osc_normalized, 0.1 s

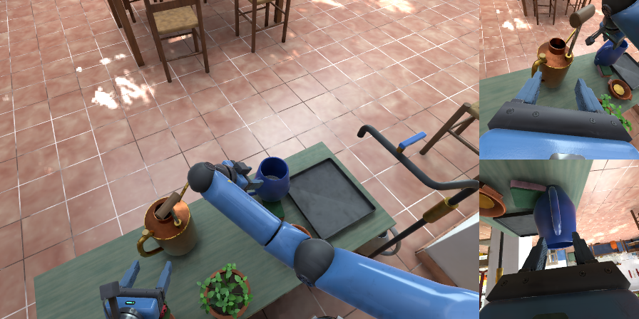R 653 -116 184, 9 -70 -70, 99 13 0, 50. L 514 233 258, 73 -43 -53, -50 -86 1, 66. Camera 293 110 902, 51 -25 -82, -47 -88 -2

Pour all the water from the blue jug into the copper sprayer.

[0.000, 0.000, 0.000, 0.000, 0.000, 0.000, -0.06, 0.000, 0.000, 0.000, 0.000, 0.000, 0.000, -0.41]
